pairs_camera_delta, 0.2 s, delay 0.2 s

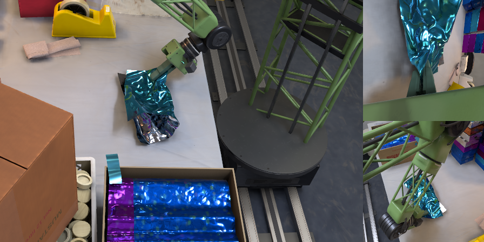R -93 -124 1520, -77 61 19, -48 -36 -80, 3. Base. Camera 1821, 13 -66 -74

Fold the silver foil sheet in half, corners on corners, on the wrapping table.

position x=+0 y=+0 z=+0 grip=+3 | base forward=+0 left=+0 turn_left=+0.0
